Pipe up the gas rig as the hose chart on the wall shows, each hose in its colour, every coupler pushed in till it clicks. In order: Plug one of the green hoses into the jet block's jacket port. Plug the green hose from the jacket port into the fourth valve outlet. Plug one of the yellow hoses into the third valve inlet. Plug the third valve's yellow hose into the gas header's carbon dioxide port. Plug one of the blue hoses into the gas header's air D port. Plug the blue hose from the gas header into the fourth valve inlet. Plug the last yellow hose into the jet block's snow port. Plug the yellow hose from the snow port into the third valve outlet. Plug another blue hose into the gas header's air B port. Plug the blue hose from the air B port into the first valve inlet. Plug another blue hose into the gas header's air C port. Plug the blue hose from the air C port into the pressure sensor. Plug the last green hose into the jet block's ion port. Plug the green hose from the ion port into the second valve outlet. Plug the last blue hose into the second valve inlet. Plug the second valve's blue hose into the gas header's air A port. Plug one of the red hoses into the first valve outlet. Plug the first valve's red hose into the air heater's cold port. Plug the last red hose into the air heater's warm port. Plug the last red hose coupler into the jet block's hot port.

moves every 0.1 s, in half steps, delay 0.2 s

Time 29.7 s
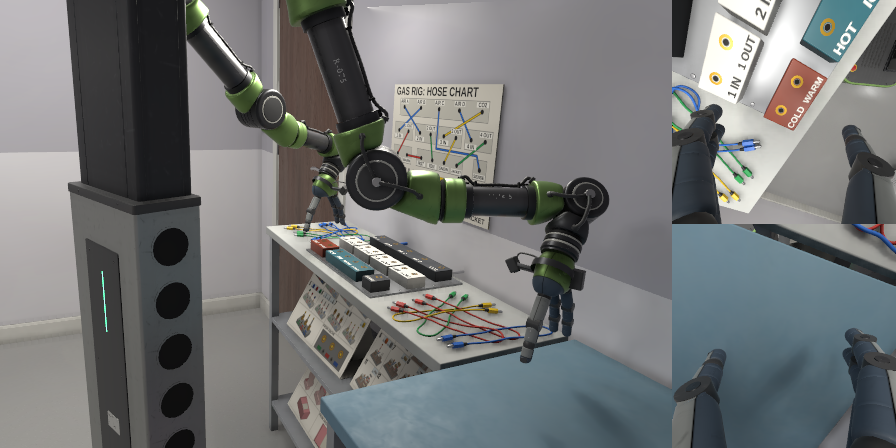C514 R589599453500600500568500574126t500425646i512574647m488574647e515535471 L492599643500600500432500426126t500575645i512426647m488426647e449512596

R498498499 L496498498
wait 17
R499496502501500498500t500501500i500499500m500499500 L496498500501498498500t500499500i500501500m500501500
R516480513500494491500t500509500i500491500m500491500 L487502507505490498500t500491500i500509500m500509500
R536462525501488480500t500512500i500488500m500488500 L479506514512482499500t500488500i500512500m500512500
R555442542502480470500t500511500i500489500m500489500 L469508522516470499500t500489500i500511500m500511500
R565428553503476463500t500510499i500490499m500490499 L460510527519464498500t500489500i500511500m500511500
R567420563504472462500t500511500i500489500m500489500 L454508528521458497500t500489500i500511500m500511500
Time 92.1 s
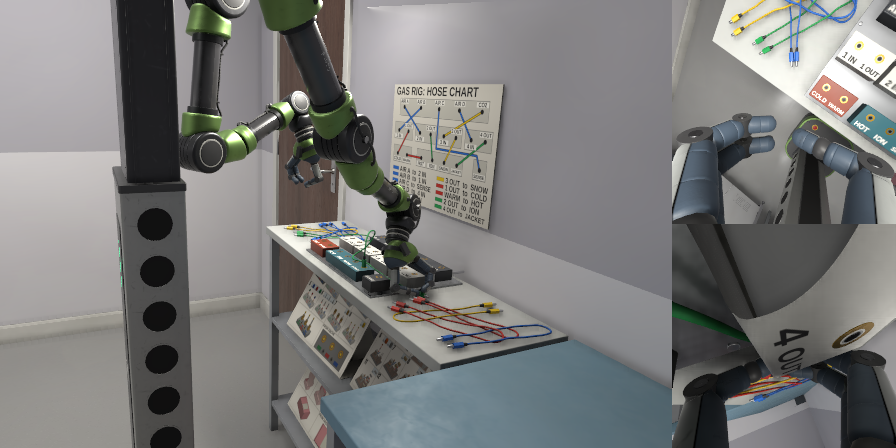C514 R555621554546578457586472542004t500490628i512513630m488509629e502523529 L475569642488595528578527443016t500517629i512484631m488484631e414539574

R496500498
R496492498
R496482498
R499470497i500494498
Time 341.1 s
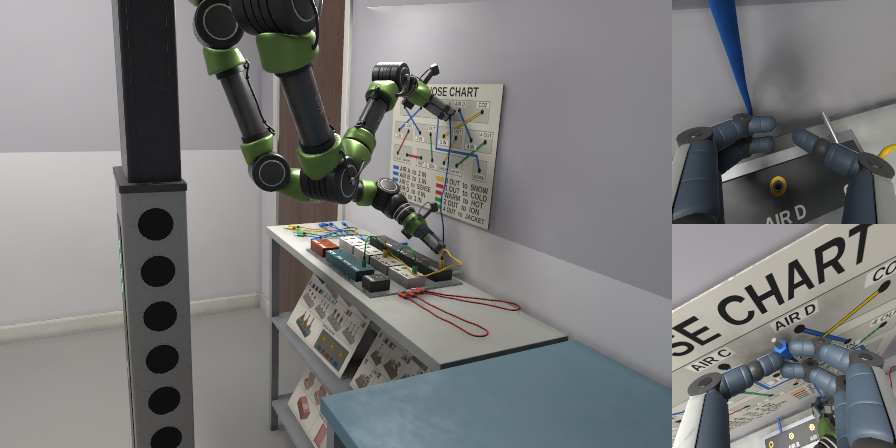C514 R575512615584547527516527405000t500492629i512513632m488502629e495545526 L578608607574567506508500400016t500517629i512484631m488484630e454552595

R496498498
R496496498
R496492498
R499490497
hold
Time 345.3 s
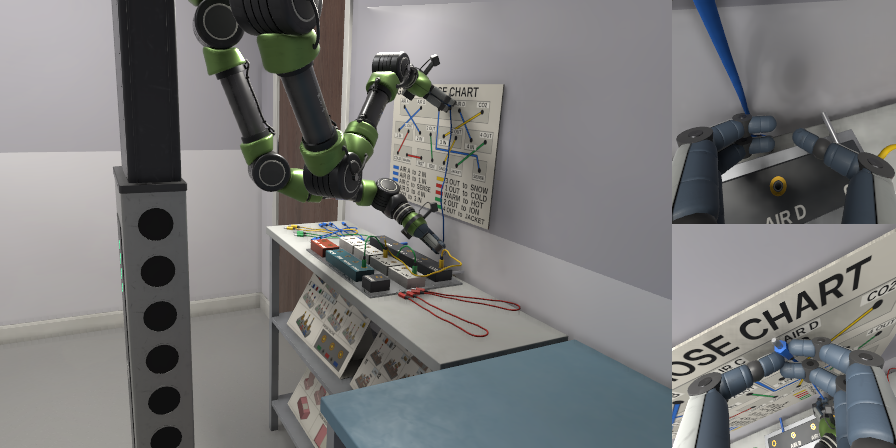C514 R575506615584547527516527405000t500492629i512513632m488502629e497543528 L578608607574567506508500400016t500517629i512484631m488484630e454552595

hold
hold
hold
hold
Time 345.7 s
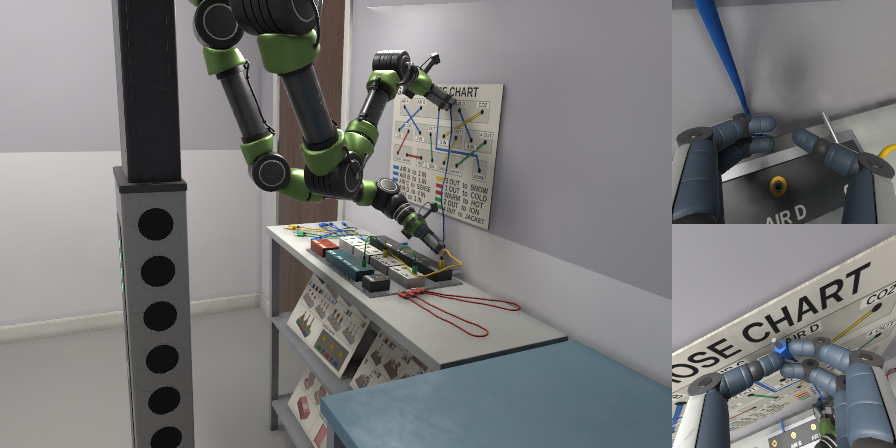C514 R575505615584547527516527405000t500492629i512513632m488502629e497543529 L578608607574567506508500400016t500517629i512484631m488484630e454552595

R496492498
R496490498
R498490499
R499494497
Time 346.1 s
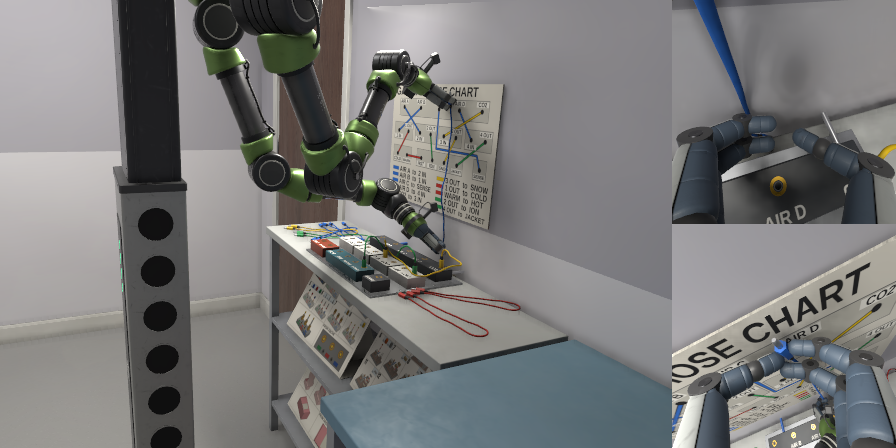C514 R575505615584547527516527405000t500492629i512513632m488502629e497543529 L578608607574567506508500400016t500517629i512484631m488484630e454552595

hold
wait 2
R496494498
R496490498
hold
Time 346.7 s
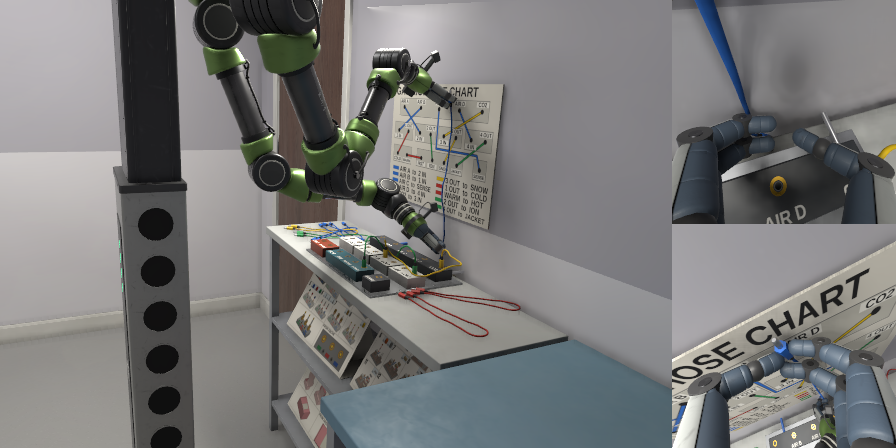C514 R575504615584547527516527405000t500492629i512513632m488502629e498542530 L578608607574567506508500400016t500517629i512484631m488484630e454552595

R499492497
hold
R499496497
hold
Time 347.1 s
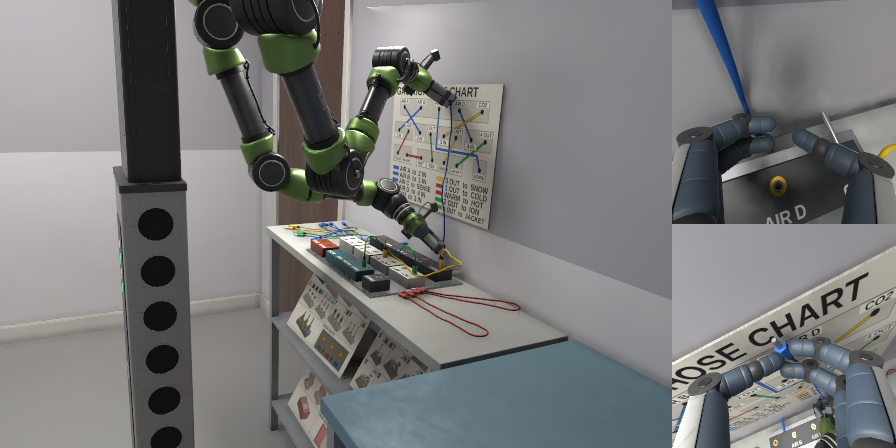C514 R575503615584547527516527405000t500492629i512513632m488502629e498542530 L578608607574567506508500400016t500517629i512484631m488484630e454552595

hold
R496494498
R496490498
hold
hold
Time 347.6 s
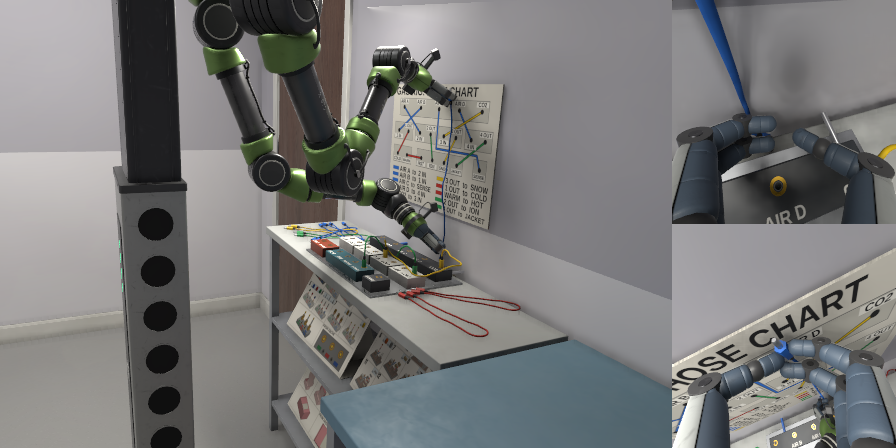C514 R575503615584547527516527405000t500492629i512513632m488502629e498542530 L578608607574567506508500400016t500517629i512484631m488484630e454552595

hold
R499498497
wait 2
R497494496
R497490496
hold
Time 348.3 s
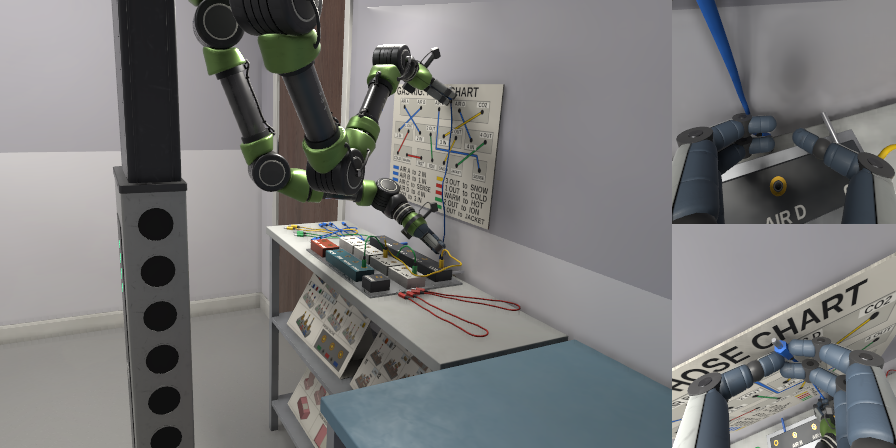C514 R575502615584547527516527405000t500492629i512513632m488502629e498541531 L578608607574567506508500400016t500517629i512484631m488484630e454552595

hold
R499496497
hold
hold
hold
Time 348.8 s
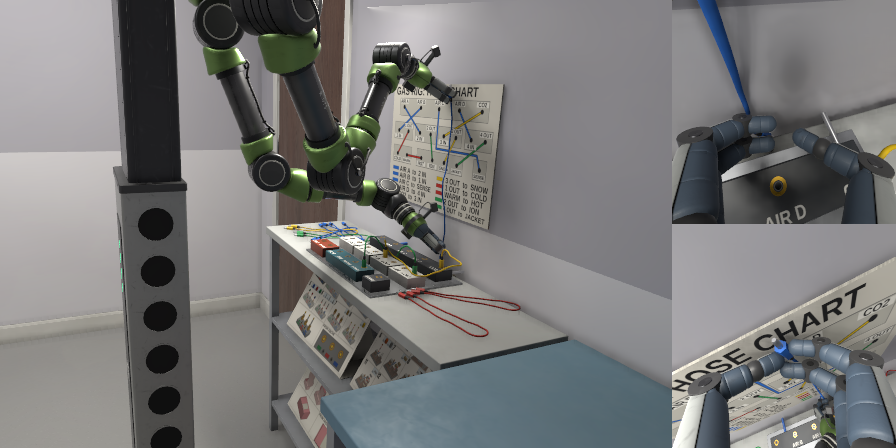C514 R575501615584547527516527405000t500492629i512513632m488502629e499541531 L578608607574567506508500400016t500517629i512484631m488484630e454552595

R496494498
R496490498
hold
hold
R499496497
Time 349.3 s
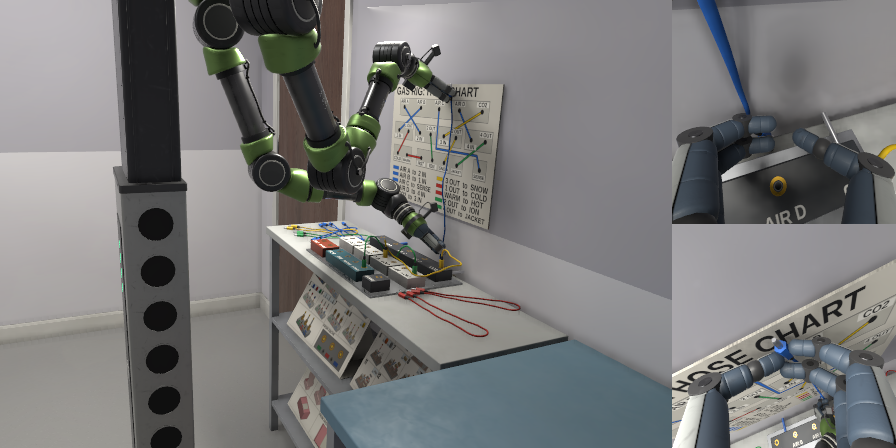C514 R575500615584547527516527405000t500492629i512513632m488502629e499540532 L578608607574567506508500400016t500517629i512484631m488484630e454552595

hold
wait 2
R497494496
R497490496
hold
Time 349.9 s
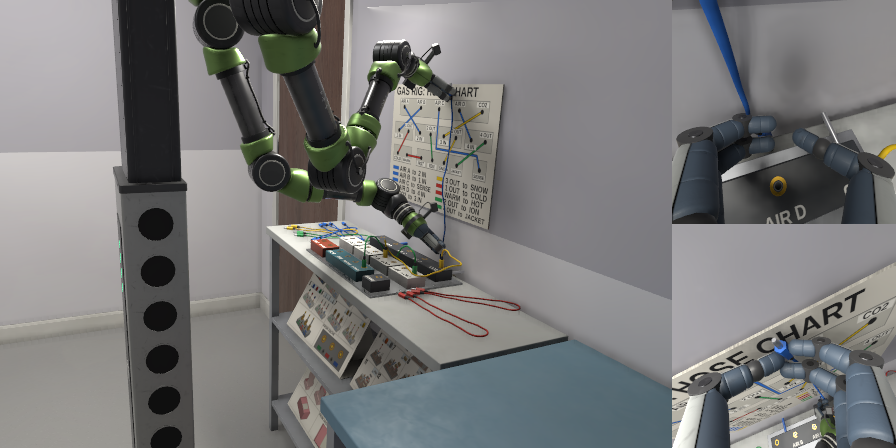C514 R575499615584547527516527405000t500492629i512513632m488502629e499540532 L578608607574567506508500400016t500517629i512484631m488484630e454552595

hold
R498496499
hold
hold
hold
